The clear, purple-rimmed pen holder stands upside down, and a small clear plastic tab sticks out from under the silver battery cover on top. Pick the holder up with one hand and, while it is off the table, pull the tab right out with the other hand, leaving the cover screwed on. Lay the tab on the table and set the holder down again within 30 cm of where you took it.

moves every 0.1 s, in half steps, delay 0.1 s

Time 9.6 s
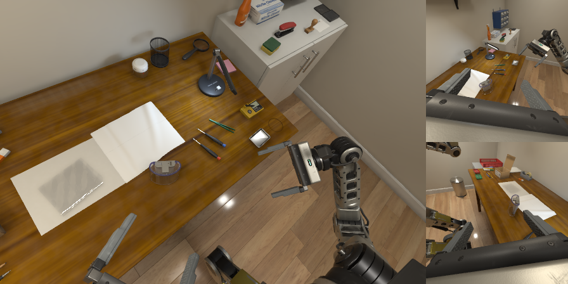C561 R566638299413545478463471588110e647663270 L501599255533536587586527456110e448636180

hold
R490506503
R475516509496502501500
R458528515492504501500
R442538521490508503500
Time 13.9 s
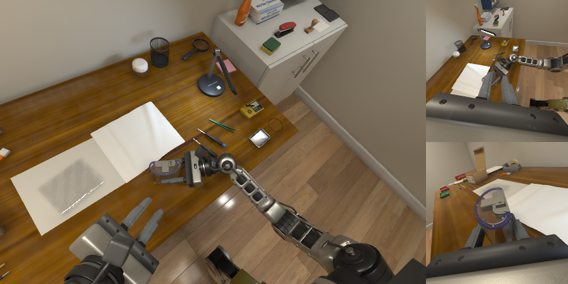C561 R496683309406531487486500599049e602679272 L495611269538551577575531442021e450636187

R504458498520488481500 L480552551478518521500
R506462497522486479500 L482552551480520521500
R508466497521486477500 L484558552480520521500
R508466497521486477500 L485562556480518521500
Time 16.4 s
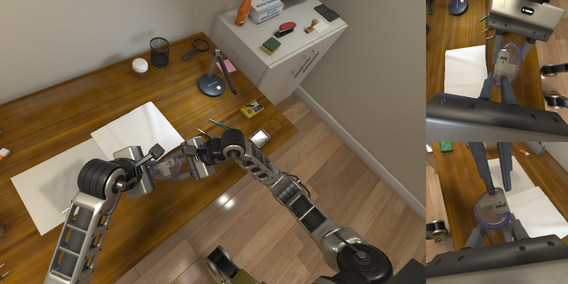C561 R502662305432572487457474586049e597662295 L491651303535583543543527414017e462634213

hold
hold
L500500500500500502495
hold
hold
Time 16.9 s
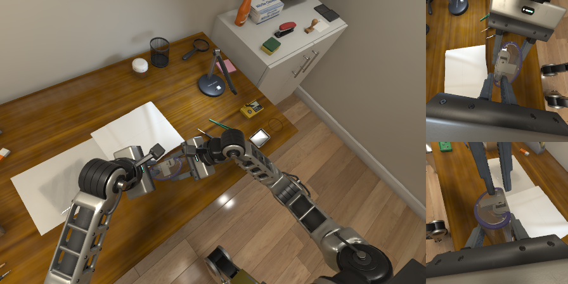C561 R502662305432572488457474586049e597662295 L491652303534583543543527414017e462633213

hold
hold
hold
L502502500500500498497
hold
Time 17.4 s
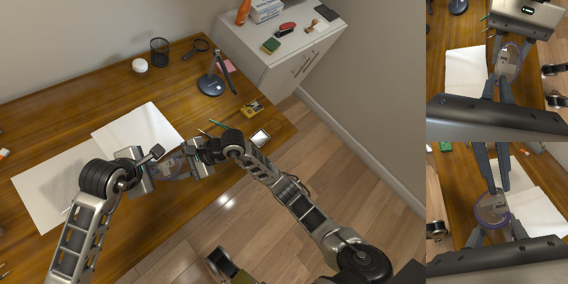C561 R502662305432572488457474586049e597662295 L491652303534584543543527414012e462633213

L502502500500500500497
hold
hold
hold
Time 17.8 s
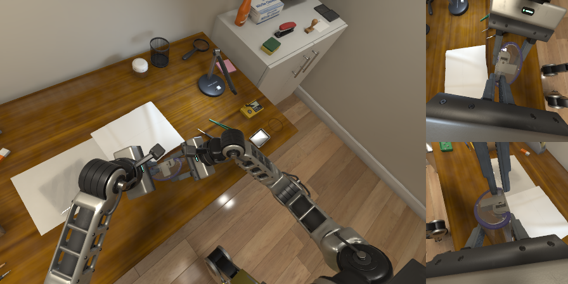C561 R502662305432572487456474586049e597662295 L491651303534583543543527414010e462634213

hold
L502496498500500500495
L501488494
L499476490
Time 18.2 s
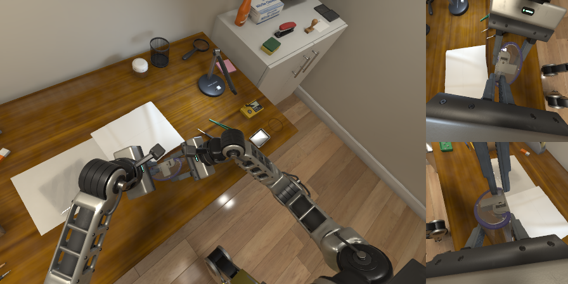C561 R502662305432572487456474586049e597662295 L491651303534583544543527414010e462633213

L496464486
L490458481e494488497
R503506506 L481458478500498500500
R502514514496506501500 L462480471500492498500
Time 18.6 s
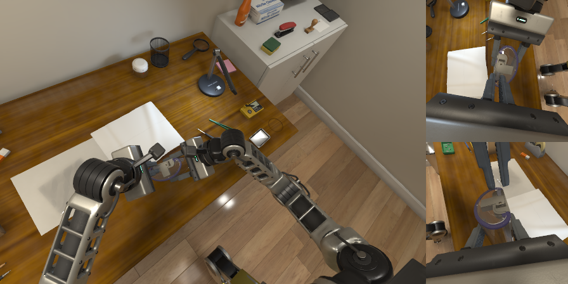C561 R501661304431571487456473586049e596662295 L491647301534583543543527414010e461632213

R494512513489506507500 L449510464499484496500
R487512510487508512500 L454540470497478492500
R493510505 L474528485497484494500
hold
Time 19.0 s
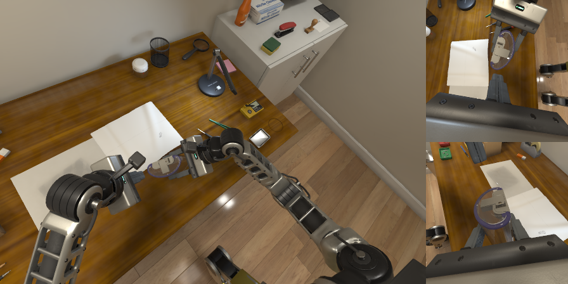C561 R499663307427567486461476589049e597664293 L482647294532583546552525419000e456634205

R500498500500500502500
L500500500
hold
R500502500498500502500 L500496498500500500530
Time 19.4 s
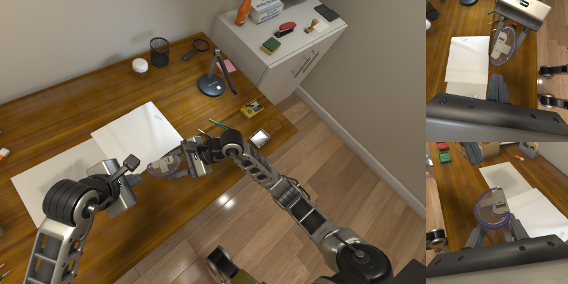C561 R499664307426566486462477590049e598665292 L481648293532583547555524420000e456635204

R498508502495504505500 L495490491
R495514505491506509500 L490484481
R493518505486508516500 L482482472
R492522503482510518500 L479480462
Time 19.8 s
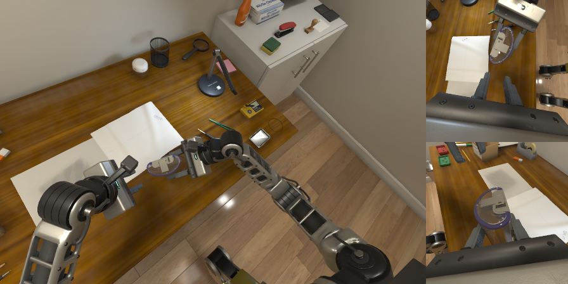C561 R499666308423562485465479591049e599666291 L480646291532583547555524420030e455634202

R490526503480512521500 L476480457
R490526503481514523500 L476482453
R494528503479514523500 L474484453
R497530504478512521500 L474484451
